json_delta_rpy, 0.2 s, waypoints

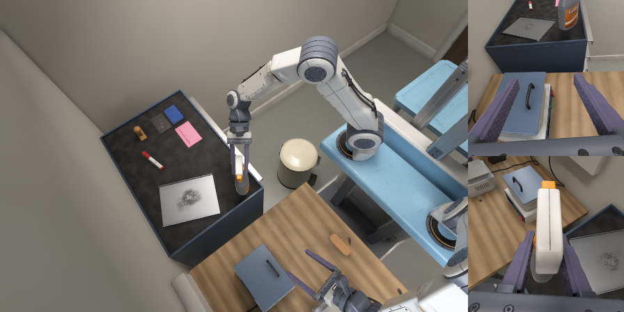R 664 -353 325, 48 59 -65, 78 -63 0, 32. L 694 -4 272, 17 -86 -48, -98 -15 -8, 80. Camera 846 -10 1213, -20 -41 -89, -80 59 -9

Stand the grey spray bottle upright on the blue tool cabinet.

{"right": {"position": {"x": 28.6, "y": -67.3, "z": 0.6}, "rotation": {"roll": -0.2, "pitch": -0.1, "yaw": -12.4}, "grip": 0.00}, "left": {"position": {"x": 6.7, "y": 5.8, "z": 1.9}, "rotation": {"roll": -0.1, "pitch": -0.3, "yaw": 0.3}}}
